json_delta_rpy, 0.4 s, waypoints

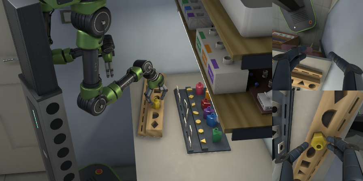R 425 -152 903, -1 0 -100, -99 16 1, 48, tips 0 -33 145, 12 32 147, -12 32 147. L 335 191 939, 0 1 -100, 38 93 1, 60, tips 0 39 145, 12 -38 146, -12 -38 146. Base. Camera -474 -1446 2108, 42 69 -59, 84 -55 -5

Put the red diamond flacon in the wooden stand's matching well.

{"right": {"position": {"x": 41.7, "y": -23.8, "z": 34.4}, "rotation": {"roll": 0.0, "pitch": 0.0, "yaw": -1.6}, "thumb": {"thumb_x": 0.0, "thumb_y": 0.2, "thumb_z": 0.1}, "index": {"index_x": 0.0, "index_y": -0.3, "index_z": 0.1}, "middle": {"middle_x": 0.0, "middle_y": -0.2, "middle_z": 0.1}}, "left": {"position": {"x": -0.4, "y": 0.0, "z": 0.1}, "grip": 0.48, "thumb": {"thumb_x": 0.0, "thumb_y": 0.7, "thumb_z": -0.2}, "index": {"index_x": 0.0, "index_y": -0.4, "index_z": 0.0}, "middle": {"middle_x": 0.0, "middle_y": -0.4, "middle_z": 0.0}}, "base": {"forward": -0.1, "left": 0.0, "turn_left": 0.0}}
